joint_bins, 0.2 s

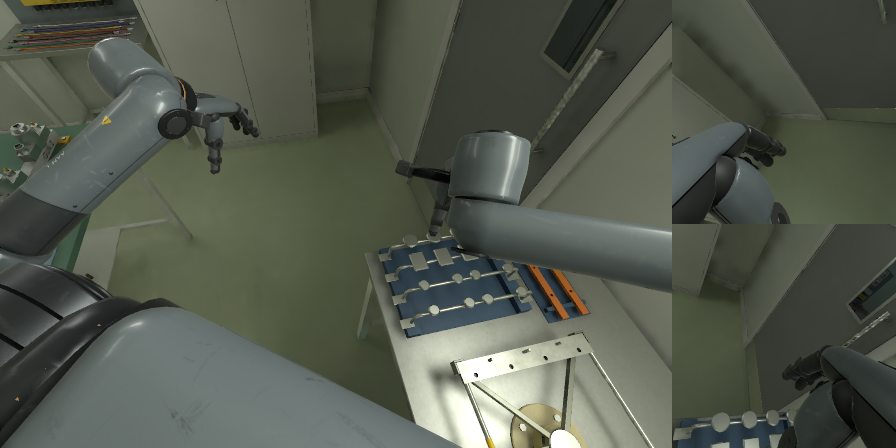R joints 76 52 -83 129 42 -83 99, 506 -10 329, 0 0 -100, 100 0 0, 96, tips 17 -13 122, 29 106 123, 6 107 125, -18 107 121. L joints -19 60 23 135 56 -76 24, 453 406 356, 0 0 -100, -100 0 0, 96, tips 17 13 122, 29 -106 123, 6 -107 125, -18 -107 121. Torso joints 869. Base. Head 24 56. Camera 118 30 758, 51 23 -83, 41 -91 0

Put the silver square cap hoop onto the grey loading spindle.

128 127 128 124 129 130 126 255 128 128 128 128 128 128 128 128 128 128 128 128 131 130 124 125 128 129 128 255 128 128 128 128 128 128 128 128 128 128 128 128 128 127 128 107 128 128
